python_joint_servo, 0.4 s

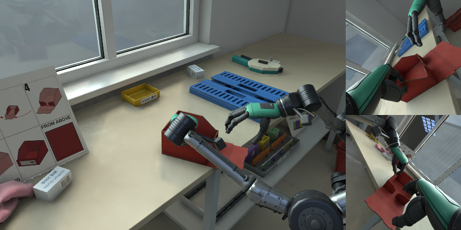R joints 18 12 -40 132 -15 -77 29, 465 -2 881, 39 9 -92, 89 22 40, 78, tips 16 0 125, 21 93 126, 4 95 125, -13 93 122, -28 94 107. L joints 55 21 -23 74 79 -77 -72, 625 92 874, 27 -28 -92, -4 95 -30, 0, tips 16 -43 122, 17 -54 124, 7 -45 63, -10 -43 56, -22 -41 51. Torso joints 201. Base. Camera 385 792 1410, 32 -80 -51, -93 -37 0
right.servo_j([0.318, 0.213, -0.701, 2.310, -0.255, -1.346, 0.508])
right.gripper.move(0.078)
right.move_thumb(0.016, 0.000, 0.125)
right.move_index(0.021, 0.093, 0.126)
right.move_middle(0.004, 0.095, 0.125)
right.move_ring(-0.013, 0.093, 0.122)
right.move_little(-0.028, 0.094, 0.107)
left.servo_j([0.953, 0.374, -0.405, 1.297, 1.383, -1.337, -1.253])
left.gripper.move(0.000)
left.move_thumb(0.016, -0.043, 0.122)
left.move_index(0.017, -0.054, 0.124)
left.move_middle(0.007, -0.045, 0.063)
left.move_ring(-0.010, -0.043, 0.056)
left.move_little(-0.022, -0.041, 0.051)
torso.move(0.201)
base.move(0.000, 0.000, 0.000)

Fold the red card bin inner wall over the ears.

right.servo_j([0.139, 0.241, -0.949, 2.235, -0.852, -1.152, 0.858])
right.gripper.move(0.067)
right.move_thumb(0.015, 0.007, 0.125)
right.move_index(0.021, 0.089, 0.126)
right.move_middle(0.004, 0.087, 0.125)
right.move_ring(-0.013, 0.087, 0.122)
right.move_little(-0.027, 0.089, 0.109)
left.servo_j([0.951, 0.370, -0.408, 1.283, 1.381, -1.336, -1.259])
left.move_thumb(0.027, -0.062, 0.112)
left.move_index(0.022, -0.029, 0.110)
